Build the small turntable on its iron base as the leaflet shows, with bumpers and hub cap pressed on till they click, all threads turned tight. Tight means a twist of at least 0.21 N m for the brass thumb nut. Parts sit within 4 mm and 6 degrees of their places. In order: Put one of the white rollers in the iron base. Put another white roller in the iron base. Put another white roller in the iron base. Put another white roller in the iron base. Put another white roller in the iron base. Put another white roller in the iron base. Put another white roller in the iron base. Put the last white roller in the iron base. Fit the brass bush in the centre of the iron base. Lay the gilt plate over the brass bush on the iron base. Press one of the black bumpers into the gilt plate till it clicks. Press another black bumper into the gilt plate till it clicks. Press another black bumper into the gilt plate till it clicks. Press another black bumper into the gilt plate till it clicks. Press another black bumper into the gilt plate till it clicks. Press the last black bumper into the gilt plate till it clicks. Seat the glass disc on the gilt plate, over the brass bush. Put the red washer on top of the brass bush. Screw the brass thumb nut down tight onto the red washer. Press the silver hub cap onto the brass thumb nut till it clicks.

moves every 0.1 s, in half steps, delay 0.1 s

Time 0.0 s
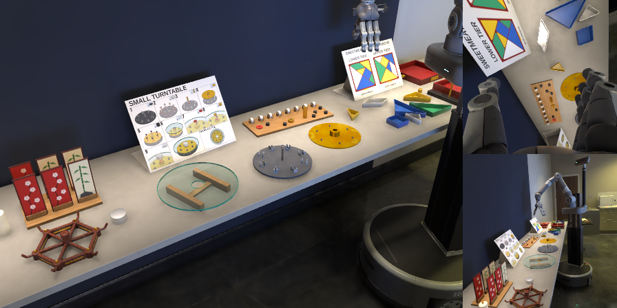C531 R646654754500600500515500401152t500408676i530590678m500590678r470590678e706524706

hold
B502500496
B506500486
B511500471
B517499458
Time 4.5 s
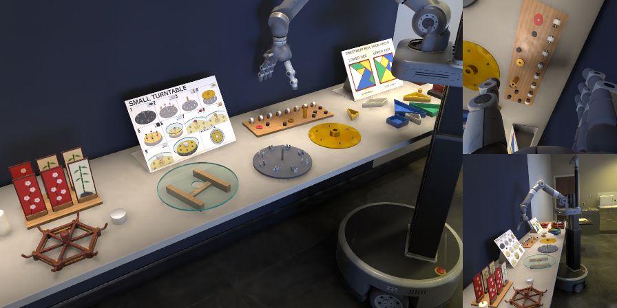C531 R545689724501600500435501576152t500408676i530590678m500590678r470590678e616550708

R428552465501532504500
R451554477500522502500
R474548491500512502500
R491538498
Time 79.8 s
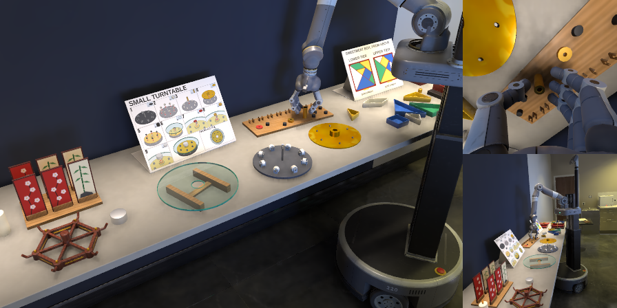C531 R579722721494600502407494536035t500470676i530529678m500529679r470529678e612559714

Ri500495500m500494499r500495500
Rt500505500m500494500
Rt500505500i500495500m500495500r500495500
Rt500505500i500495500m500495500r500495500
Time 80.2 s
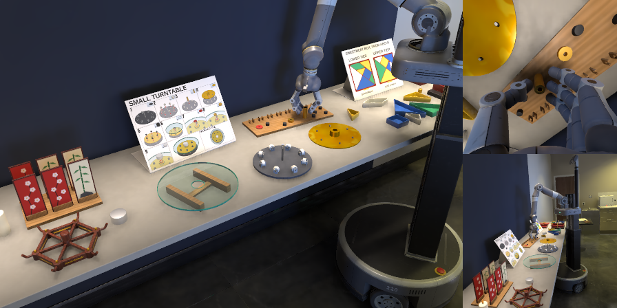C531 R579723721494600502407494536025t500475676i530524678m500523678r470524678e613559714

Rt500505500m500495500
Rt500505500i500495500m500495500r500495500
Rt500501500i500495500m500495500r500495500
Rm500500499
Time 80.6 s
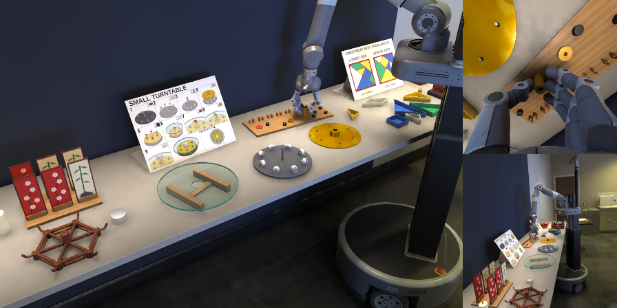C531 R579722721494600502407494536017t500479676i530519678m500519679r470519678e613559714

Ri500495500m500500499r500495500
Rt500500499i500495500r500495500
Ri500495500r500495500
Ri500495500r500495500
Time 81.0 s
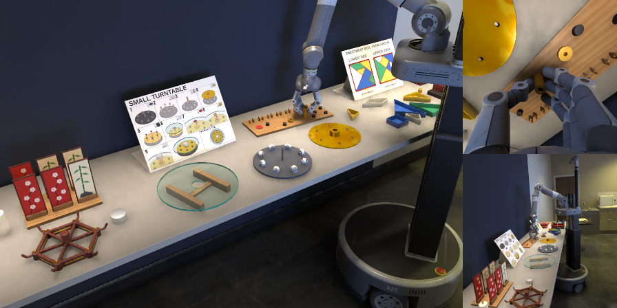C531 R579723721494600502407494536018t500478676i530513678m500519678r470513678e613559714

Ri500495500r500495500
Rt500502500i500500499r500500499
Rt500506498i500499499m500497499r500499499
Rt500510496i500498498m500495498r500498498
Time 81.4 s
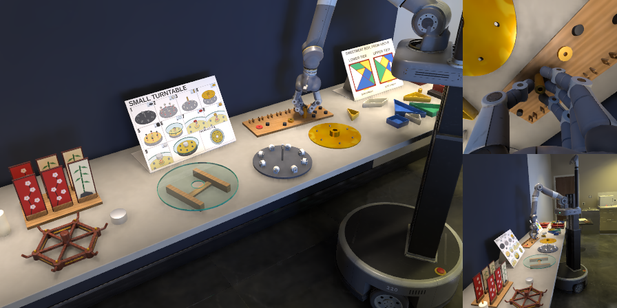C531 R579723721494600502407494536018t500478676i530509677m500519678r470509677e612559714

Rt500511496i500496499m500494498r500496499
R500496500m500493498
R500474500m500491497
R500446498t500507498m500489497
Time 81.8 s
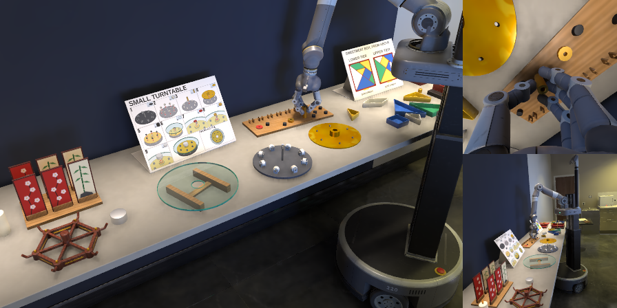C531 R579722721494600502407494536015t500483674i530506676m500521678r470506676e613559714

R496416489i500499500r500499500
R493396477
R482398451i500498499r500498499e549430468
R473416424m500488496e530446453
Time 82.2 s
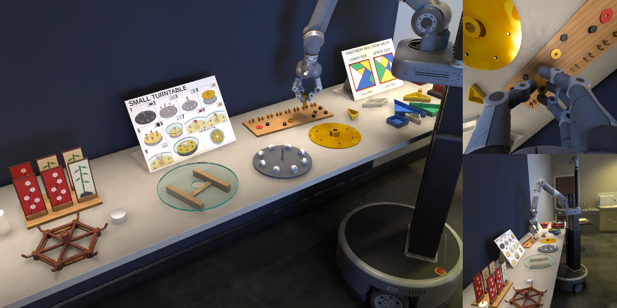C531 R578703717494600503407493536014t500483675i530505676m500521679r470505676e622546711

R465444403500502498500e503466442
R460466390e486484438
R457484384e473496436
R457494384e467506435
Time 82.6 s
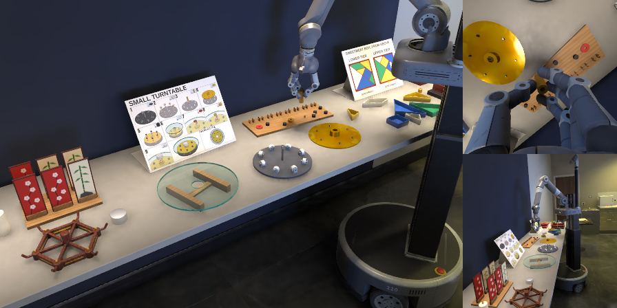C531 R569691695494600503407494536014t500482675i530504675m500520679r470504675e624537699

R457500384e465512436
R457500384e469514437
R458500382e469516437
R458500382e471520436
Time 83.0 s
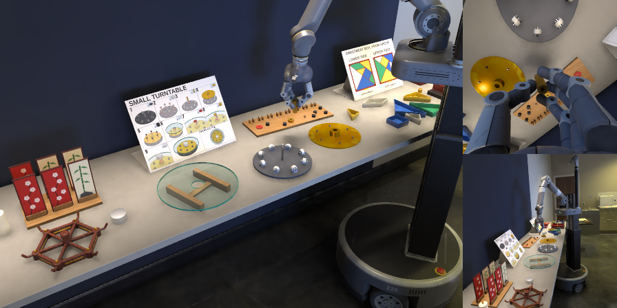C531 R560691670495600503407494537014t500482675i530504675m500520679r470504675e617539685

R457500386e472522438
R459502386e472526440
R460506392
R464514399
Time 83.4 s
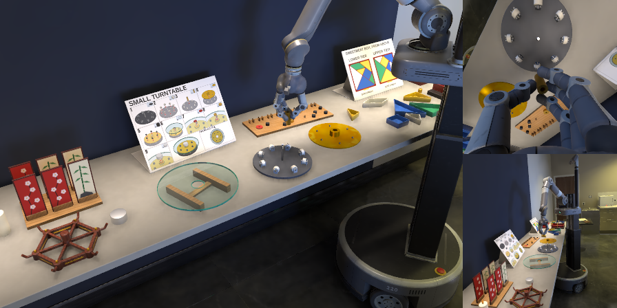C531 R550692644495600503407494537014t500482675i530504675m500520679r470504675e610545671

R469524416
R477532437498498502500
R488534468
R496532491
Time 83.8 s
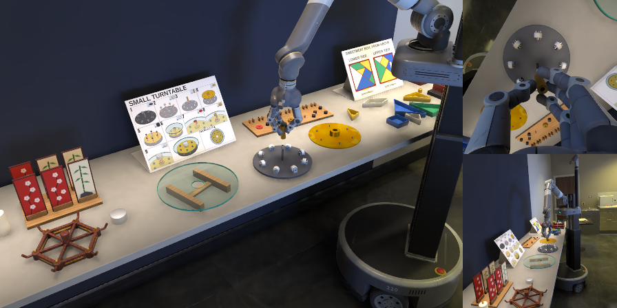C531 R544698627495600502407494536014t500482675i530504675m500520679r470504675e604553659

R500518500
hold
hold
R500498502
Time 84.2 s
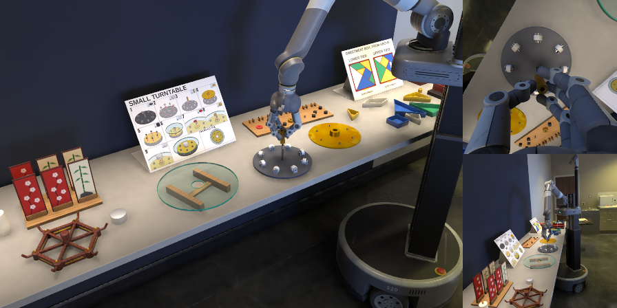C531 R544702627494600502407494536014t500482675i530504675m500520679r470504675e602556658

hold
hold
R502504500
R502512500m500487495
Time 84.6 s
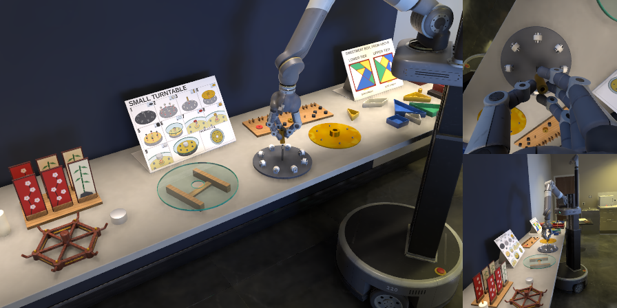C531 R544702627494600502407494536014t500482675i530504675m500520679r470504675e602556658

R502520500
R500526500
R500536502
R500546502
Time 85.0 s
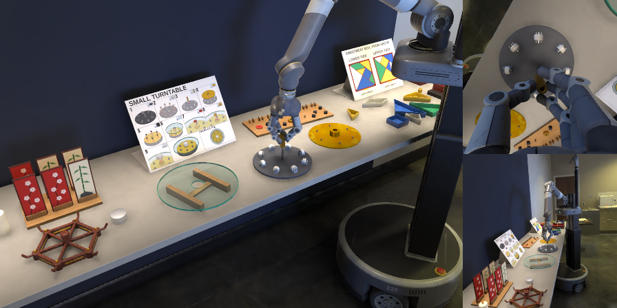C531 R544707627494600502407494536014t500482675i530504675m500520678r470504675e600559657

R500550502
R498550500500500500500
R498542500
R498532500
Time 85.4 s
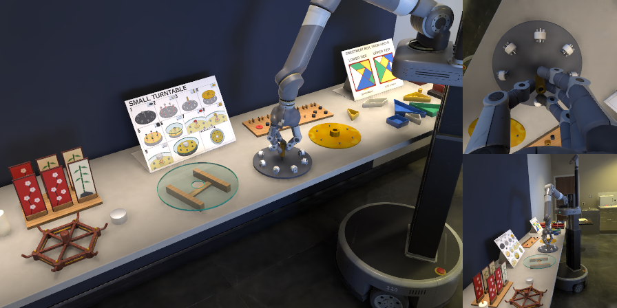C531 R544718627495600502407494536014t500481675i530504675m500519678r470504675e597567655

R498520500
R498512500
hold
R498500500
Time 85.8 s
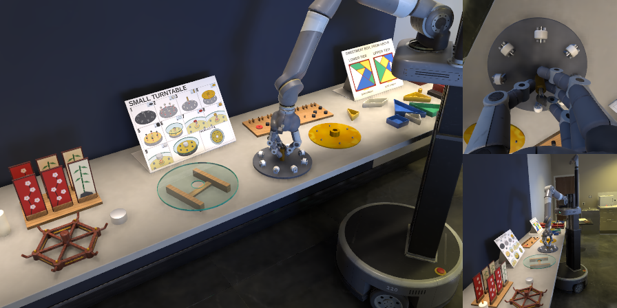C531 R544722627495600502407494536014t500481675i530504675m500518678r470504675e595571654

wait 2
R498500500t500504498m500495498
Rt500501500m500499500
Rt500499500i500502500m500502500r500502500
R500494500t500498500i500503500m500503500r500503500
R500472500t500497499i500505500m500504499r500505500
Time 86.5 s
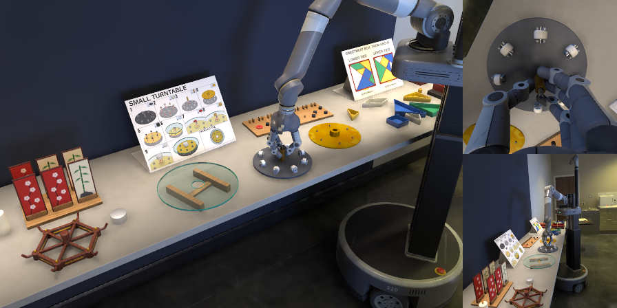C531 R544722627494600502407494536017t500479676i530504675m500519678r470504675e595571654

R502446502t500492499i500514501m500508500r500514501
R515420513t500484500i500525502m500515500r500525502e529436525
R534410528t500479500i500523502m500519500r500523502e540422535
R561430551t500486500i500521501m500513500r500521501e544422538
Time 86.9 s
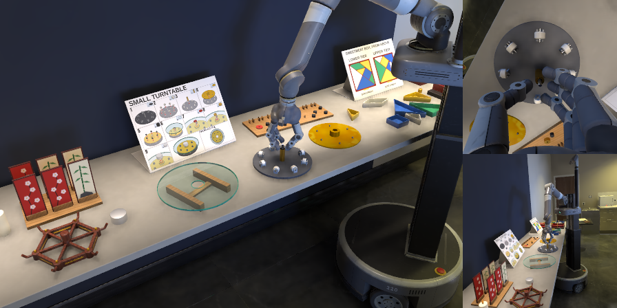C531 R545711628494600502407494536033t500472675i530517676m500528678r470517676e599562656

R584462573t500493500i500513501m500505500r500513501
R596486581
R598494583
R598498583502500498500
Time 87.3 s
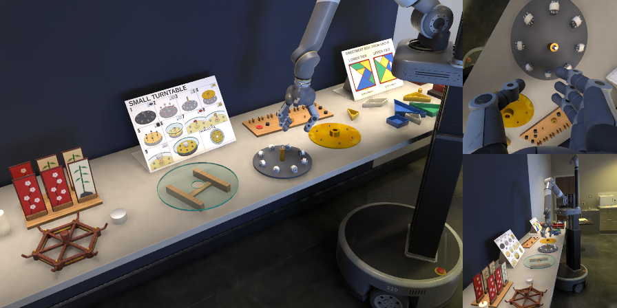C531 R561701642494600502407493536058t500458676i530538678m500540678r470538678e609546664

R596500583
R596502583
R596502583
R593508579
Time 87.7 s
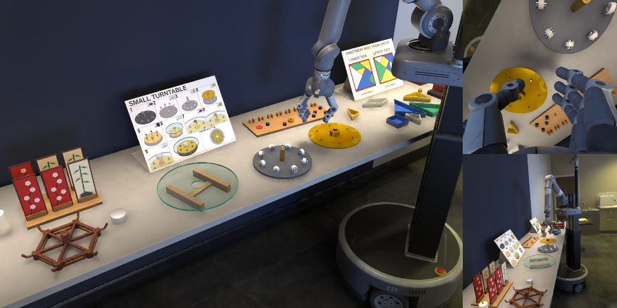C531 R583701660494600502407493536057t500458676i530539678m500539678r470539678e617538668

R586516573
R569528558
R551538543
R529540525
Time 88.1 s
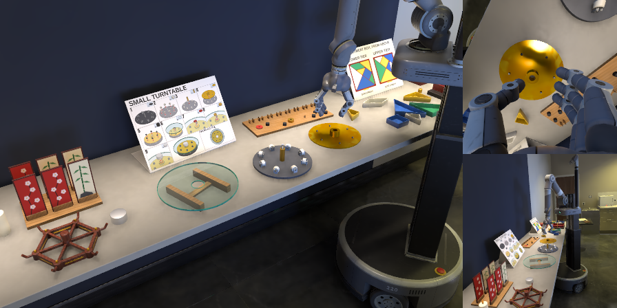C531 R602704676494600502407494536057t500458676i530539678m500539678r470539678e617537669

R512534510
R503520504
R500506500
hold
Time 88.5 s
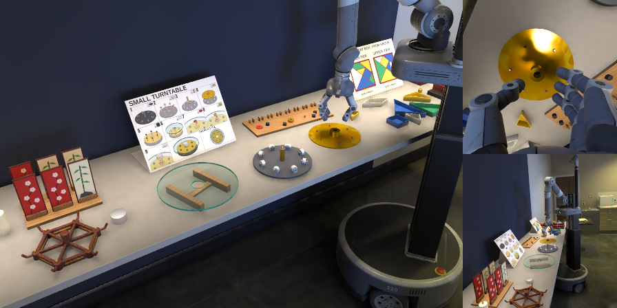C531 R606711679495600502407494536057t500458676i530539678m500539678r470539678e610544665

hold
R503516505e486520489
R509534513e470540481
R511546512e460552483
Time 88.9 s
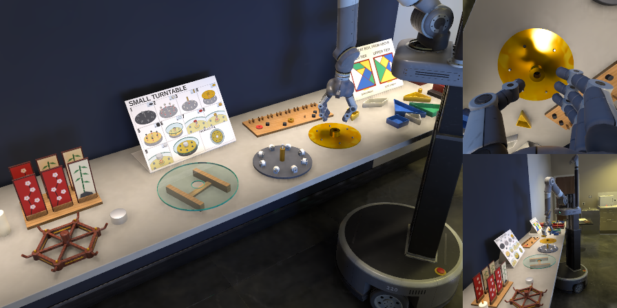C531 R606713680495600503407494536057t500458676i530539678m500539678r470539678e609546664

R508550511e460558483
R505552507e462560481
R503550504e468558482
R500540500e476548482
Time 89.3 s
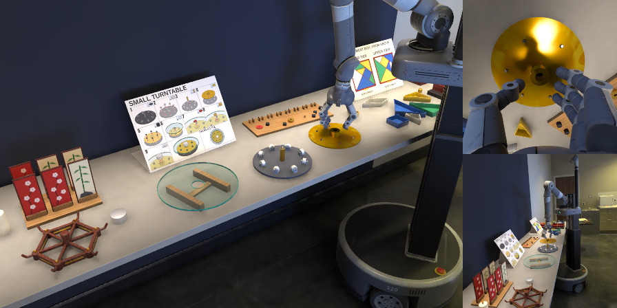C531 R608724682495600502407494536057t500458676i530539678m500539678r470539678e601558661

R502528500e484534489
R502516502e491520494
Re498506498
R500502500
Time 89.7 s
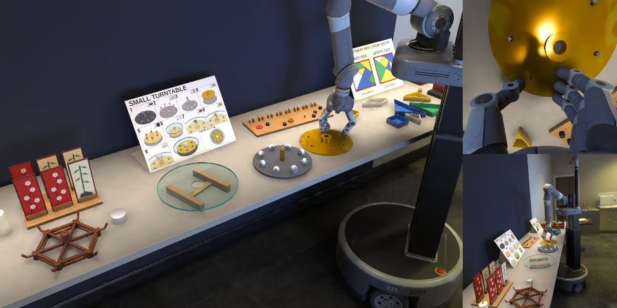C531 R608730682495600502407494536057t500459675i530540678m500539678r470539678e597566659

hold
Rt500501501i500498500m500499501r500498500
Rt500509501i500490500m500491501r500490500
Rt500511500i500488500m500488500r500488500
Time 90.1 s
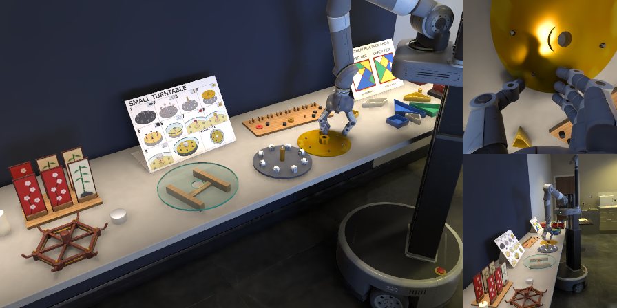C531 R608730682495600502407494536056t500459675i530539678m500539678r470539678e597566659

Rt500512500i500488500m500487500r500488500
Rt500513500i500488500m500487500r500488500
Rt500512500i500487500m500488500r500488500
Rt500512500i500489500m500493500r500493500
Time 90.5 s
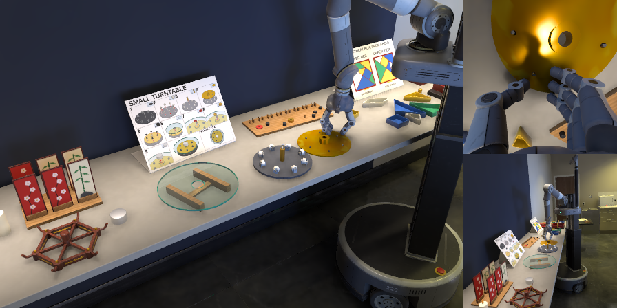C531 R608730682495600502407495536031t500470676i530525678m500525678r470525678e597566659

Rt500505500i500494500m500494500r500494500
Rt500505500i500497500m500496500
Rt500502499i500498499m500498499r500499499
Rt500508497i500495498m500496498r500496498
